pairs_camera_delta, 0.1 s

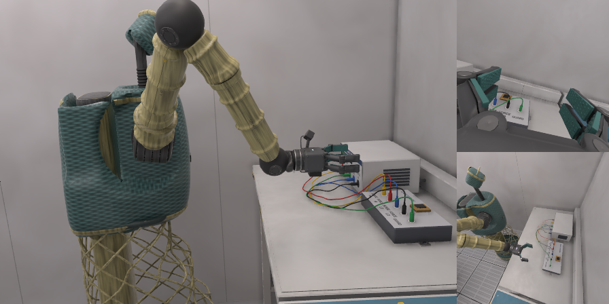R 364 16 1253, 100 -5 -1, 0 24 -97, 112. Base. Camera 1441, -5 -97 -24

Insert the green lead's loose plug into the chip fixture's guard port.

position x=-1 y=-1 z=-1 rotation rx=+0.1 ry=+0.3 rz=+0.1 | base forward=+0 left=+0 turn_left=+0.0
